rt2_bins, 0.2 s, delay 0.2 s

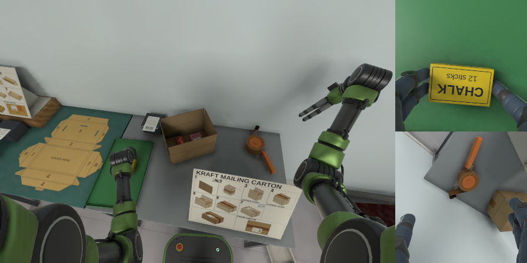R 646 -464 359, 12 36 -92, -65 73 20, 126, tips 0 -75 146, 12 74 147, -12 74 147. L 497 402 25, 0 24 -97, 100 -1 0, 82, tips 0 49 145, 12 -50 147, -12 -50 147. Base. Camera 108 3 908, 59 3 -81, 6 -100 0

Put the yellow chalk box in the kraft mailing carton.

0 128 128 128 128 128 128 0 128 128 128 128 128 128 128 128 128 128 127 141 128 128 128 128 128 127 128 128 130 128 128 129 128 128 128 128
